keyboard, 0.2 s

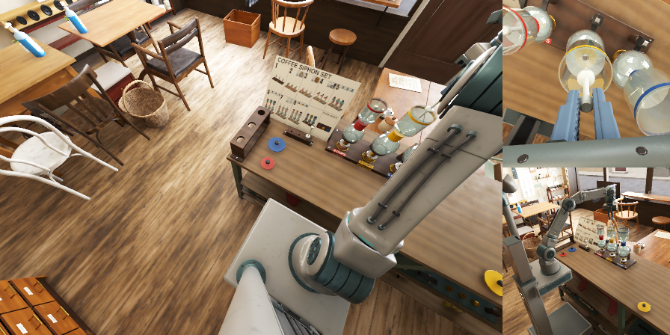R 594 342 427, 2 100 2, 100 -2 -2, 13. Base. Camera 1520, 0 89 45, 100 0 0

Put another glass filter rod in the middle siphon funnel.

> f6 x13
